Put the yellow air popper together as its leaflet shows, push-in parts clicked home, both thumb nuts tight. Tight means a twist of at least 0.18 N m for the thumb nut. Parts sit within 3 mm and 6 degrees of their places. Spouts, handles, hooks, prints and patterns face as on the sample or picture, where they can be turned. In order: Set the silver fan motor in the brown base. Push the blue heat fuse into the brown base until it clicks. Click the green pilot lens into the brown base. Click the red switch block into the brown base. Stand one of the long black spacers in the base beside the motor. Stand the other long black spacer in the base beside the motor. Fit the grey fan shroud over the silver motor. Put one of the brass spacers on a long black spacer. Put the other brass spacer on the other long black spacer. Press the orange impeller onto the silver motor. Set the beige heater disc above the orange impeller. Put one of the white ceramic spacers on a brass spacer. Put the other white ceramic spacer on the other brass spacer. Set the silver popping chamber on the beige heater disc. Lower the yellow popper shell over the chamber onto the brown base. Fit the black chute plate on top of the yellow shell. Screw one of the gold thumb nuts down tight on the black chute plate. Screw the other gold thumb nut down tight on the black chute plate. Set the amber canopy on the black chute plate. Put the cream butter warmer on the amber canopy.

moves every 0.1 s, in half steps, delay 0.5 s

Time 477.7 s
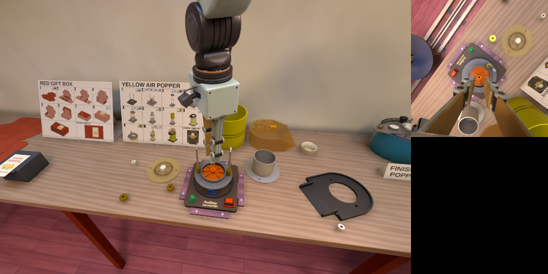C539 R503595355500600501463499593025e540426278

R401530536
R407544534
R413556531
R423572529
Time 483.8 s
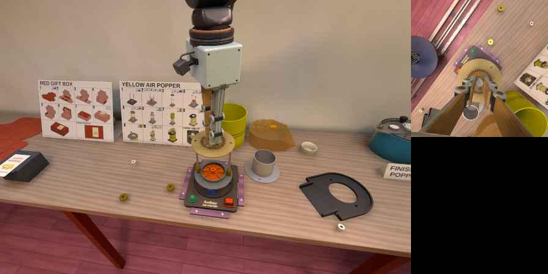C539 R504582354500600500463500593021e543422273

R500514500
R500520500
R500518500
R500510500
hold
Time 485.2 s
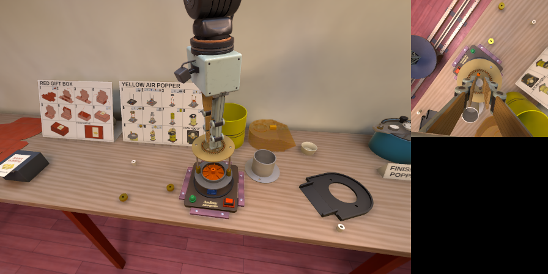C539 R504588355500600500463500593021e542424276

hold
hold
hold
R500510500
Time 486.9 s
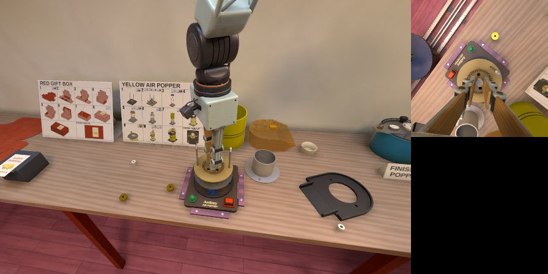C539 R504610354500600500463500593021e536434288

R500502500500500500508
hold
hold
R500496500
R500484500
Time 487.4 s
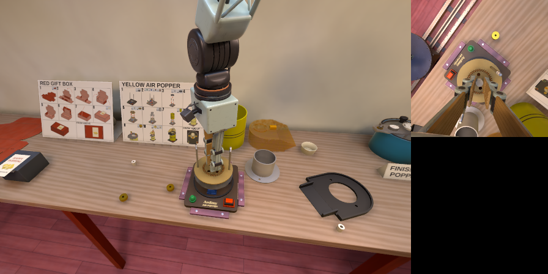C539 R504611355500600500462500593021e536434288

R500466500
R500436500
R498410499
R493392501
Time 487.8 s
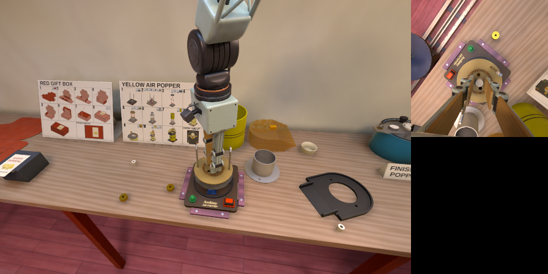C539 R504611355500600500462500593029e536434288

R484394505
R456416515
R426448524498502499503
R405496533
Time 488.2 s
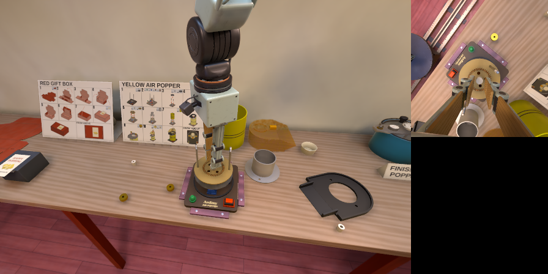C539 R504601355500600500462499593029e539428281

R399532532
R398556534
R402560531
R402562531
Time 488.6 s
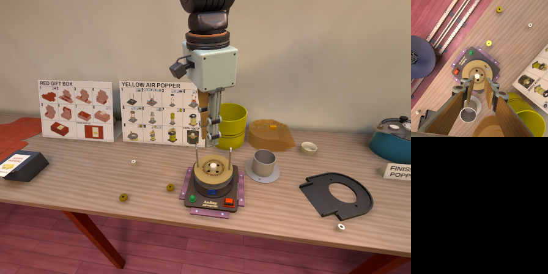C539 R497581357500600501463499593029e539424274

R402562531
R401562533
R401562533
R402562531
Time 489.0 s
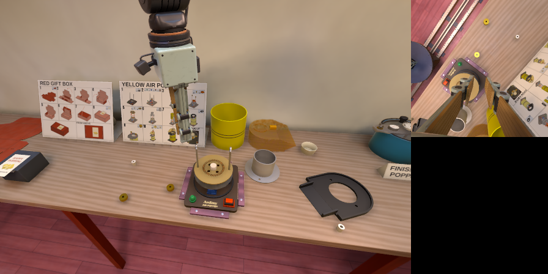C539 R474589364501600499463501593032e524435284

R402562531
R403562532
R409562530
R423556525
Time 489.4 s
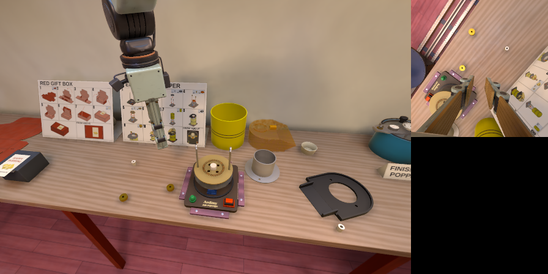C539 R453601371502600499463502593032e510451293

R442550519
R467540512
R484532505
R495516502
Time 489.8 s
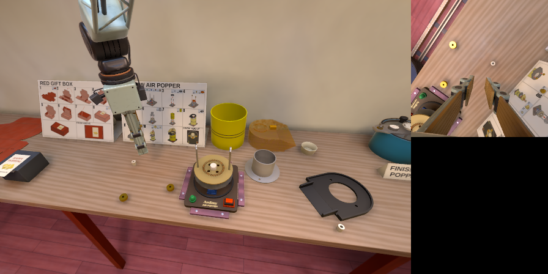C539 R435611377502600499463502593032e496469299

hold
hold
hold
hold
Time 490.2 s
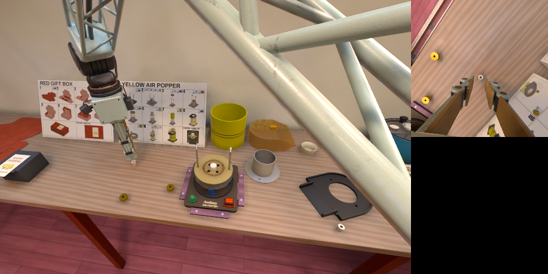C539 R425621380501600499463501593032e490478302

R500512500
R500526500
R500536500
R501534498
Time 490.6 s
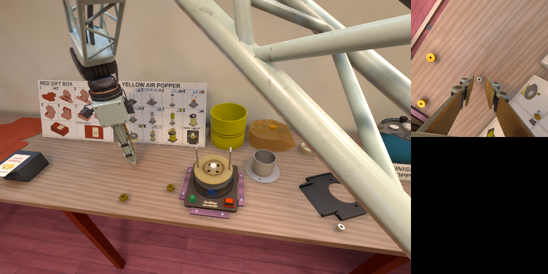C539 R425622380500600500463500593032e490478302

R500528500
R498520499500500500468
hold
R500502500
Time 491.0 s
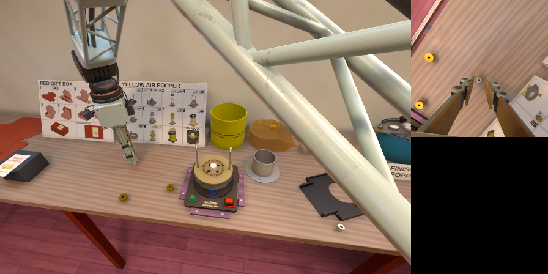C539 R425625380500600500463500593032e489480303

hold
hold
hold
R501498498
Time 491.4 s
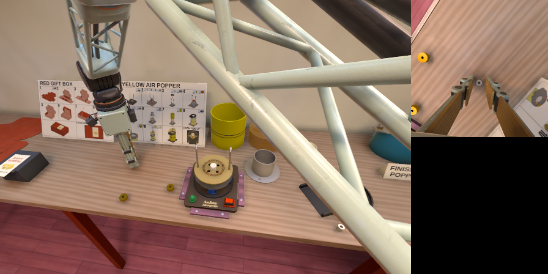C539 R424631380500600500463500593019e488483304

R503484499
R508464498
R531440489
R556426480
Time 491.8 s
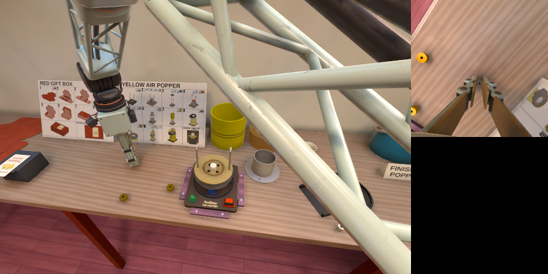C539 R424631380500600500463500593014e488483304

R579420472
R589424469
R595428467
R595428467
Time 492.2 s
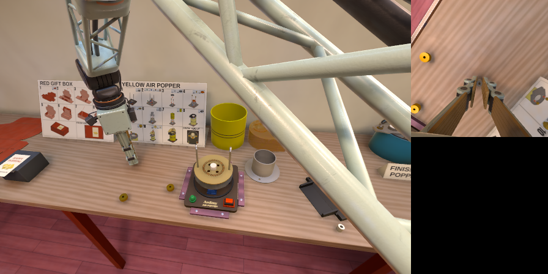C539 R427624379500600500463500593014e491476302

R595430467
R595430467
R595428467
R595428467
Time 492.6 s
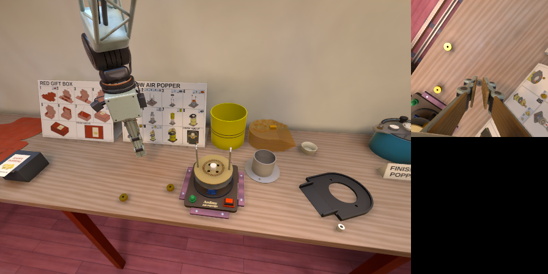C539 R445608373498600502463498593014e505455294

R594428469
R591432470
R582444474
R569458478
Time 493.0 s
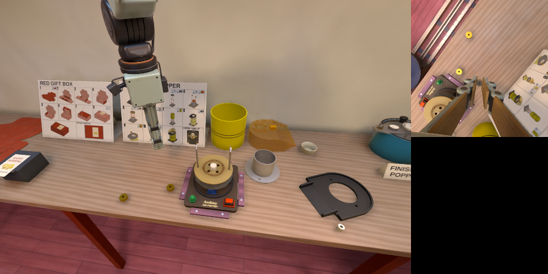C539 R465593365498600502463498593014e520438285

R544484485
R524504493
R507512499
hold
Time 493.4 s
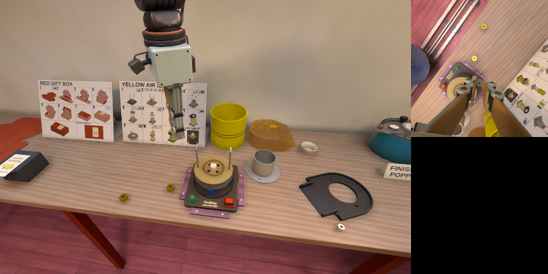C539 R484578359498600501463498593014e534425275

hold
hold
R500516500
R500532500
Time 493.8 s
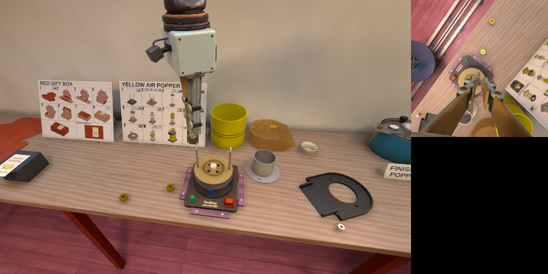C539 R491577356500600500463500593014e538423273

R499542502
R500538500
R500528500
R500518500
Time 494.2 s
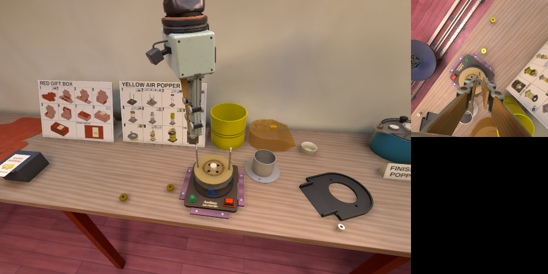C539 R491577356500600500463500593014e537424273

hold
R500502500
hold
hold
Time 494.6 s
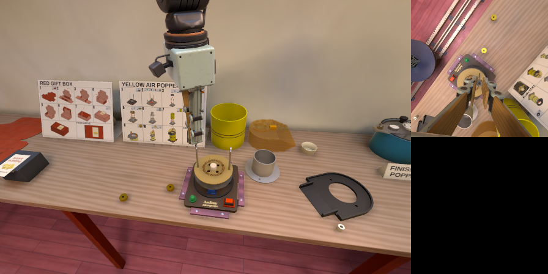C539 R491586357500600500463500593014e535427277

R500508500
R500514500
R500518500
R500514500
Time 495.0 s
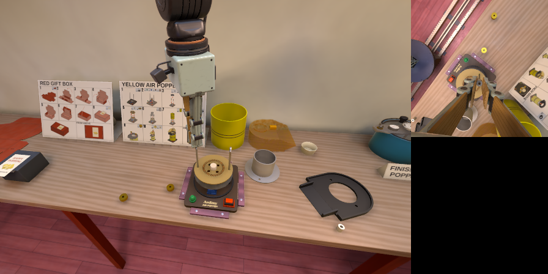C539 R491587357500600500463500593014e535427277

R500510500
R500508500
hold
hold
hold
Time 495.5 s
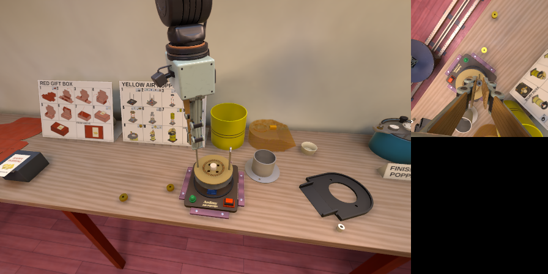C539 R491590357500600500463500593014e534428279

hold
R500512500
R500526500
R500546500
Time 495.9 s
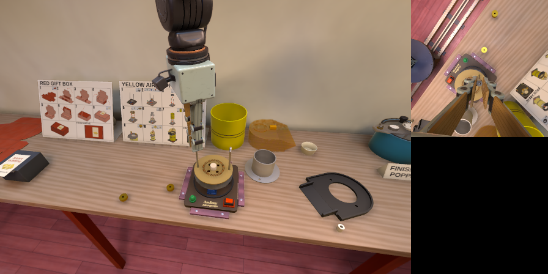C539 R491591357500600500463500593014e534429279

R500556500
R500558500
R500552500
R500540500
R500528500
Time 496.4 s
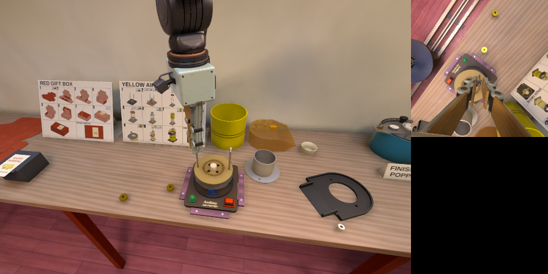C539 R491595357500600500463500593014e532431282

R501520498
R500516500
hold
hold
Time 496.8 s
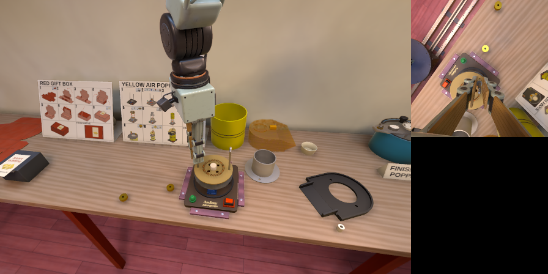C539 R491608357500600500463501593014e529436287

R500502500500500500510
hold
hold
hold
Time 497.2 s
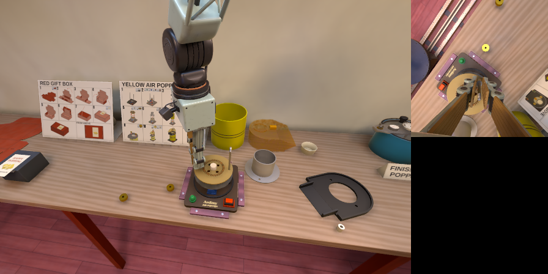C539 R491611357500600500463500593014e528437289

R500496500
R500482500
R500460500
R500426500
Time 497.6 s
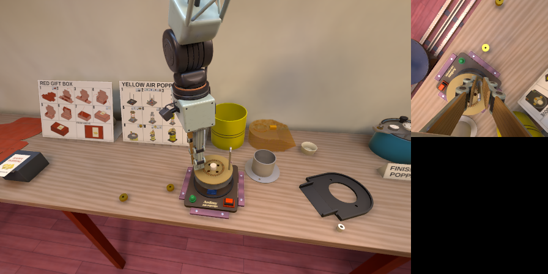C539 R491611357500600500463500593024e528438289

R501400498499500502500
R510382494
R525386491498500504507
R558418477
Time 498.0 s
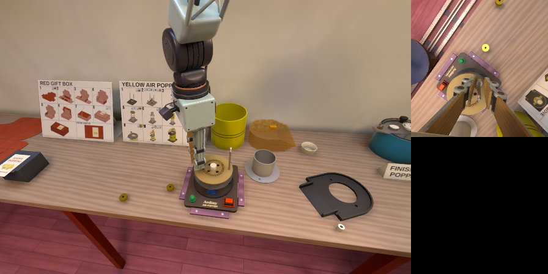C539 R491607357500600500463500593024e530435287

R591458462496500503500
R606502455495500504500
R611530453
R609548454496500503500
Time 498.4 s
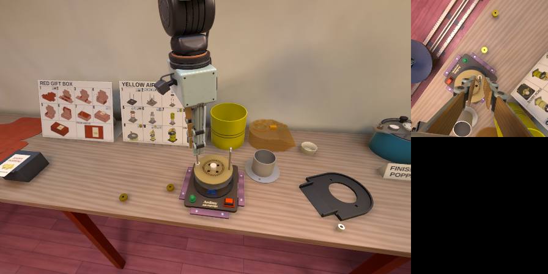C539 R493584355498600500463499593024e538424275

R607548453
R610548452496500500500
R607550453496500500500
R609550454
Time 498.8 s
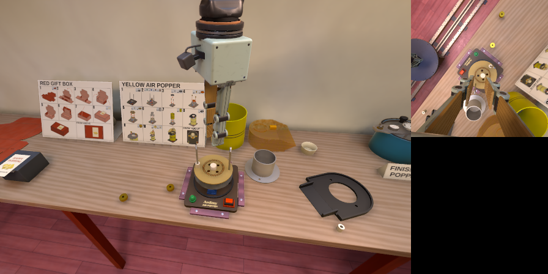C539 R511580348495600500463498593031e551417267

R607550453498500499500
R607550453498500499500
R609550454496500500500
R607548453
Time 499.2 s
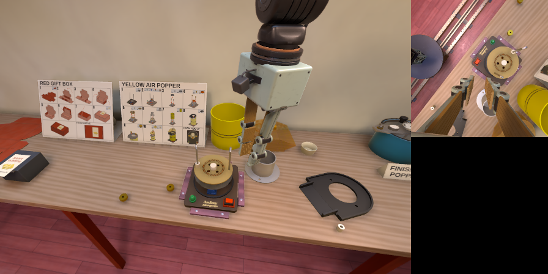C539 R534591338492600498463499593031e562415268

R607550453496500498500
R605550452498500499500
R603550456498500499500
R590548460
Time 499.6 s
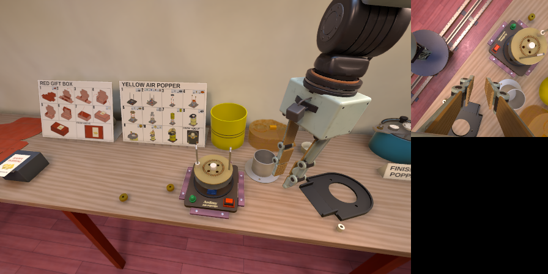C539 R559603327488599497463498593031e574416271

R572544468
R543538480
R519530490
R504518497
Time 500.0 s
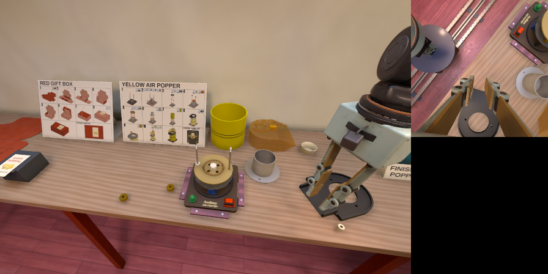C539 R582613317485599496463498593031e590419277

R503508499497500496500
R500502500
hold
hold
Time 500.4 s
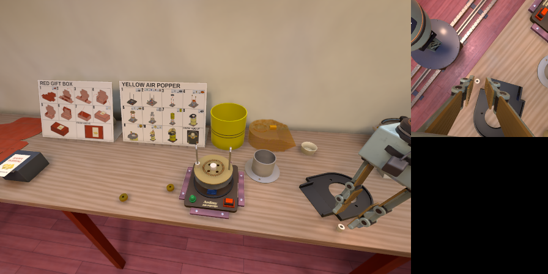C539 R592621312486599496463499593031e598424283

R500512500
R500524500
R500534500
R500534500
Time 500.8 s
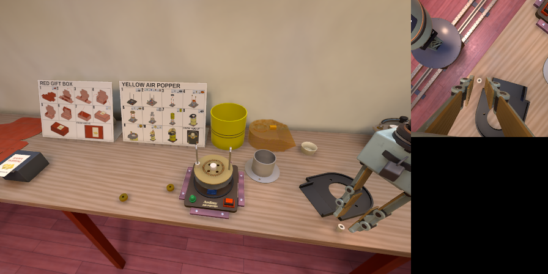C539 R592622312487599495463500593031e598424284

R500528500
R500518500502500501469
hold
hold
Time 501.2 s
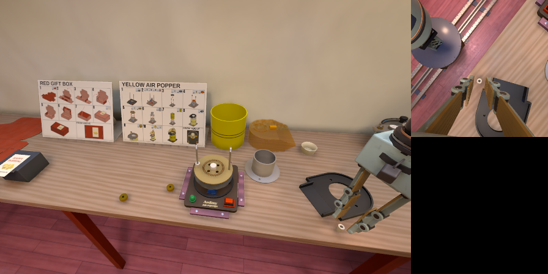C539 R592626312487599495463500593031e598428289

hold
hold
hold
R500498500
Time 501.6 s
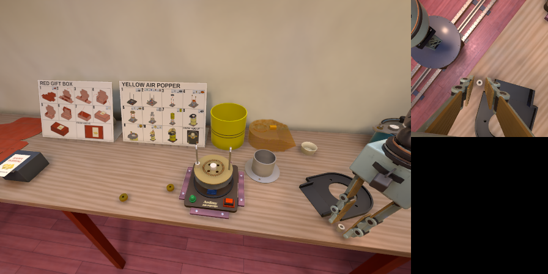C539 R592630312487599495463500593025e599431293

R499484502
R493466505
R469446515500502500500
R443434531498506499500
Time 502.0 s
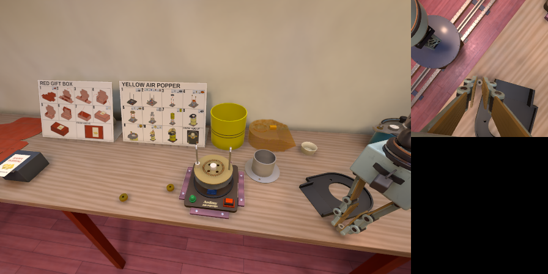C539 R592630312487599495463499593014e599431293

R422430540498508499500
R413434548499508502500
R409438551500508504500
R406438552502510505500
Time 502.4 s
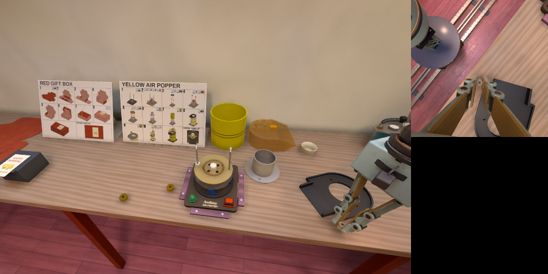C539 R590623314487599496464499593014e596426287

R405438551502510505500
R405440551502510505500
R406440552500510504500
R406440552500510504500
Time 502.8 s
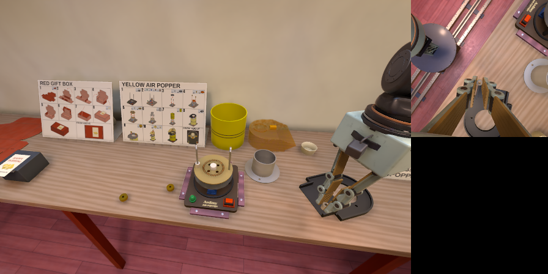C539 R575611322489599496469501595014e581418276

R406440552502510505500
R406440552502510505500
R406440552502510505500
R409442551500510504500
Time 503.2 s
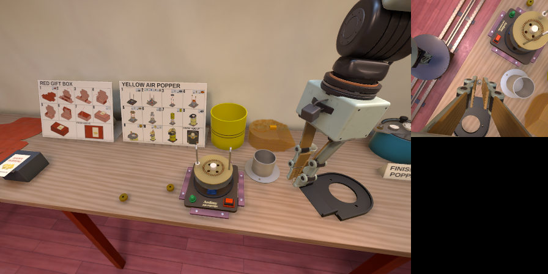C539 R552596334489599497477501597014e571415270

R419452545500508504500
R433468537
R456492522502502505500
R477508513
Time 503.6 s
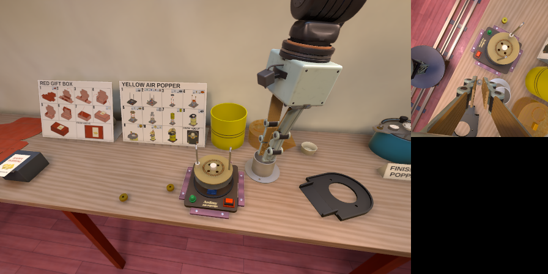C539 R533583345488599498484500599014e563414266

R493512505
hold
hold
hold
